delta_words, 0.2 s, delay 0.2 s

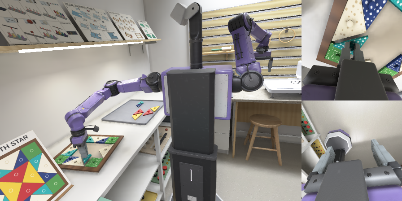R 709 241 1119, 0 100 0, 92 0 -40, 94. L -410 515 750, 0 100 0, -9 0 100, 12. Base. Camera 564, -3 32 95, 99 11 0

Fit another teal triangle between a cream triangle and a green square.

R right 0 L right 1 down 17 near 8 tipaway 0 close 12 B500500500
